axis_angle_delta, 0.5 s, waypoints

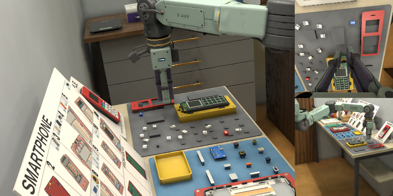R 772 -77 824, 1 0 -100, -1 -100 0, 13. Base. Camera 801 934 1259, 2 -92 -39, -99 4 -14

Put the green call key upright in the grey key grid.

position: -3.8 0.9 0.4; rotation: 0.01 0.01 -1.00 58.6; gripper: 1.1
base: 0.0 0.0 0.0
